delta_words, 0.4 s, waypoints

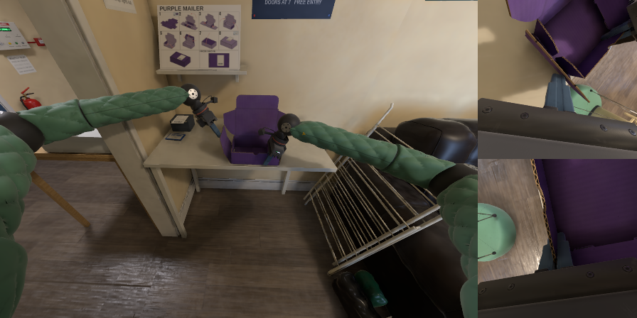R 128 481 588, -34 94 3, 5 -1 100, 3. L -95 377 667, 50 87 -2, 48 -30 -83, 0. Base. Camera 501, 0 62 79, 100 0 0

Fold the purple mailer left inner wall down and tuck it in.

R left 1 down 8 near 1 tipnear 1 close 2 L right 62 up 4 near 3 tipnear 21 ccw 37 tipleft 2 B500500500
